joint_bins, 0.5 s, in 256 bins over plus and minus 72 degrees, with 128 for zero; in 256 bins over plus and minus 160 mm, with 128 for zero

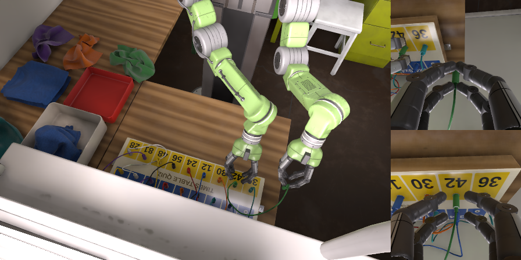R joints -45 29 8 57 133 86 113, 580 170 85, 51 0 -86, 1 100 0, 25, tips 18 -21 147, 18 20 147, -18 20 147, -18 -21 146. L joints 19 2 23 93 155 113 31, 576 316 163, 47 -5 -88, 10 99 -1, 0, tips 18 6 147, 18 -7 147, -18 -9 147, -18 9 147. Torso joints 749. Base. Camera 911 99 942, -46 -13 -88, -30 95 2

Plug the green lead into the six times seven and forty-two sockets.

133 116 144 146 124 153 101 53 128 128 128 128 128 128 128 128 128 128 128 128 123 131 127 126 127 124 135 0 128 128 128 128 128 128 128 128 128 128 128 128 128 128 128 128
